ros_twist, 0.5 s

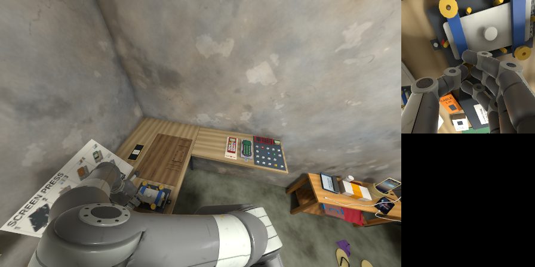R 246 492 80, -2 -3 -100, -56 -82 4, 2, tips 0 -12 175, 30 -1 173, 0 14 179, -30 -2 174. Base. Camera 19 154 831, 67 -3 -74, -5 -100 0

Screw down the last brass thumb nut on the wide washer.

twist: {linear: {x: 0.002, y: 0.001, z: 0.005}, angular: {x: 0.00, y: 0.01, z: 0.30}}
gripper: {position: 0.014}
thumb: {thumb_x: 0.000, thumb_y: -0.035, thumb_z: 0.013}
index: {index_x: 0.000, index_y: 0.020, index_z: 0.005}
middle: {middle_x: 0.000, middle_y: 0.022, middle_z: 0.006}
ring: {ring_x: 0.000, ring_y: 0.021, ring_z: 0.005}
cmd_vel: {linear: {x: 0.000, y: 0.000}, angular: {z: 0.000}}
